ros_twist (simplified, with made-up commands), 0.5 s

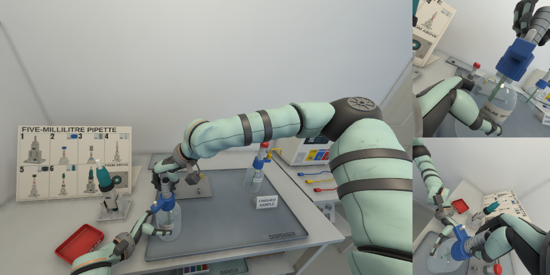R 473 -75 219, 0 -1 -100, 61 79 0, 19, tips 12 23 104, 19 55 105, 3 55 105. L 473 -70 69, -11 -96 -26, -99 11 1, 75, tips 13 3 105, 17 -86 105, 4 -83 106. Base. Head -25 18. Camera 180 -40 540, 79 -40 -47, -41 -91 8

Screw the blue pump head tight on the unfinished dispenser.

right_twist: {linear: {x: 0.003, y: 0.003, z: -0.002}, angular: {x: 0.00, y: 0.00, z: -1.86}}
right_gripper: {position: 0.005}
right_thumb: {thumb_x: 0.002, thumb_y: 0.003, thumb_z: 0.000}
right_index: {index_x: 0.000, index_y: 0.000, index_z: 0.000}
right_middle: {middle_x: 0.000, middle_y: 0.000, middle_z: 0.000}
left_twist: {linear: {x: 0.000, y: 0.001, z: 0.000}, angular: {x: 0.00, y: 0.00, z: 0.00}}
left_gripper: {position: 0.060}
left_thumb: {thumb_x: 0.000, thumb_y: 0.000, thumb_z: 0.000}
left_index: {index_x: 0.000, index_y: 0.000, index_z: 0.000}
left_middle: {middle_x: 0.000, middle_y: 0.000, middle_z: 0.000}
cmd_vel: {linear: {x: 0.000, y: 0.000}, angular: {z: 0.000}}
head: {pan: 0.00, tilt: 0.00}
